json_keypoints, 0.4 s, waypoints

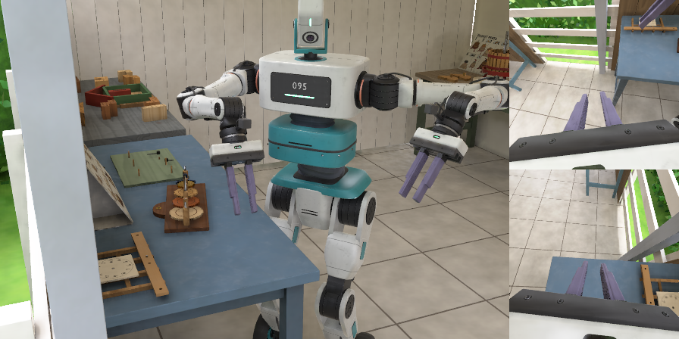R 636 82 172, 38 38 -84, 71 -70 0, 31. L 433 434 203, 61 -25 -75, -39 -92 0, 30. Base. Camera 1773 742 784, -82 -45 -36, -48 88 -1
{"right": {"points": [590.1, 36.3, 272.8, 617.6, 100.1, 171.7, 653.6, 64.3, 171.7]}, "left": {"points": [359.7, 464.7, 293.7, 422.9, 411.0, 203.4, 442.3, 457.3, 203.4]}, "base": [0.0, 0.0, 0.000]}

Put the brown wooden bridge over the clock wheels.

{"right": {"points": [590.5, 34.3, 209.8, 618.0, 98.1, 108.7, 654.0, 62.4, 108.7]}, "left": {"points": [359.5, 465.0, 231.3, 422.8, 411.3, 141.1, 442.1, 457.6, 141.1]}}
